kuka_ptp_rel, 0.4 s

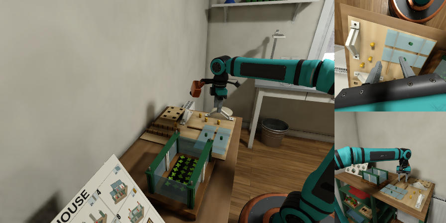R joints 28 -12 106 1 86 -50, 484 -217 159, 0 1 -100, -37 93 1, 48. Camera 423 697 620, 31 -83 -47, -94 -33 -4

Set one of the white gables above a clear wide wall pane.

PTP_REL {A1 8.90, A2 4.75, A3 -3.40, A4 0.33, A5 -1.51, A6 6.00}
